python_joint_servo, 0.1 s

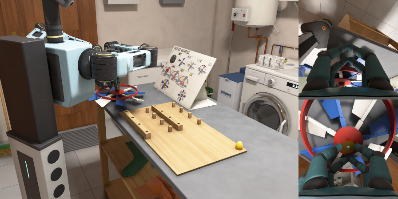R joints 88 8 -90 86 -92 90 53, 442 44 81, -1 0 -100, -91 -40 1, 24, tips 18 -20 131, 19 20 131, -19 9 128, -19 -7 128. L joints 109 42 -124 94 -68 63 33, 501 185 45, -3 -17 -99, 99 -15 0, 0, tips 19 5 130, 19 -8 130, -19 -7 130, -19 7 130. Torso joints 687. Base. Camera -609 -862 553, 78 50 -37, 54 -84 0
right.servo_j([1.533, 0.145, -1.567, 1.492, -1.605, 1.567, 0.931])
right.gripper.move(0.024)
right.move_thumb(0.018, -0.020, 0.131)
right.move_index(0.019, 0.020, 0.131)
right.move_middle(-0.019, 0.009, 0.128)
right.move_ring(-0.019, -0.007, 0.128)
left.servo_j([1.894, 0.736, -2.163, 1.637, -1.187, 1.097, 0.571])
left.gripper.move(0.000)
left.move_thumb(0.019, 0.005, 0.130)
left.move_index(0.019, -0.008, 0.130)
left.move_middle(-0.019, -0.007, 0.130)
left.move_ring(-0.019, 0.007, 0.130)
torso.move(0.687)
base.move(0.000, 0.000, 0.000)

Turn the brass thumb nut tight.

right.servo_j([1.527, 0.132, -1.560, 1.439, -1.611, 1.568, 1.589])
right.gripper.move(0.009)
right.move_thumb(0.018, -0.016, 0.129)
right.move_index(0.019, 0.014, 0.129)
right.move_middle(-0.019, 0.014, 0.129)
right.move_ring(-0.019, -0.012, 0.129)
left.servo_j([1.895, 0.736, -2.163, 1.638, -1.188, 1.097, 0.573])
left.move_thumb(0.019, 0.003, 0.129)
left.move_index(0.019, -0.004, 0.129)
left.move_middle(-0.019, -0.003, 0.129)
left.move_ring(-0.019, 0.003, 0.129)
